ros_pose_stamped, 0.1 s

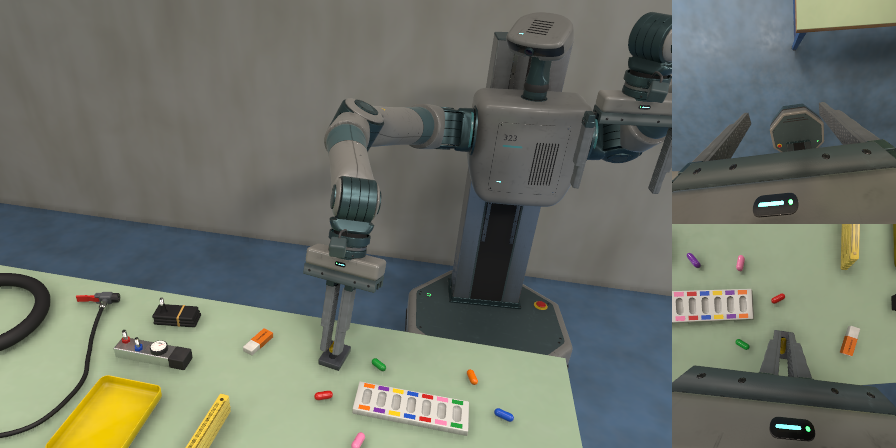R 853 -434 41, 33 -9 -94, -27 -96 0, 12. L 587 53 265, 0 0 -100, 0 -100 0, 128. Camera 1547 -339 692, -86 -11 -50, -14 99 1
right_pose: {position: {x: 0.8529, y: -0.4343, z: 0.0408}, orientation: {x: 0.975, y: -0.136, z: 0.173, w: 0.023}}
right_gripper: {position: 0.0119}
left_pose: {position: {x: 0.5865, y: 0.0532, z: 0.2653}, orientation: {x: -1.000, y: 0.000, z: 0.001, w: 0.001}}
left_gripper: {position: 0.1280}

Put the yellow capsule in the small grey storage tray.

right_pose: {position: {x: 0.8526, y: -0.4336, z: 0.0372}, orientation: {x: 0.975, y: -0.136, z: 0.173, w: 0.023}}
right_gripper: {position: 0.0088}
left_pose: {position: {x: 0.5864, y: 0.0531, z: 0.2654}, orientation: {x: -1.000, y: 0.000, z: 0.001, w: 0.001}}
